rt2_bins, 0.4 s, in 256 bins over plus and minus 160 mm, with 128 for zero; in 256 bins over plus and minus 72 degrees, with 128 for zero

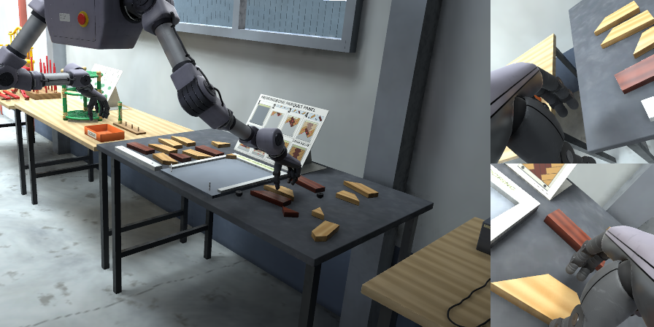R 353 -585 44, 7 -2 -100, 97 -24 7, 57, tips 15 11 124, 24 82 125, 5 83 125, -11 40 66, -27 38 59. L 290 328 145, 0 0 -100, -100 0 0, 60, tips 15 -9 124, 24 -84 125, 5 -84 125, -14 -85 122, -36 -85 110. Base. Camera -1081 -1255 613, 82 48 -30, 53 -85 7

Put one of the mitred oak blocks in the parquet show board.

0 128 128 110 128 128 128 120 128 132 128 128 127 128 128 126 128 128 128 128 128 128 128 128 128 128 128 128 128 96 128 128 128 128 128 128 128 128 128 128 128 128 128 128 128 128 128 128
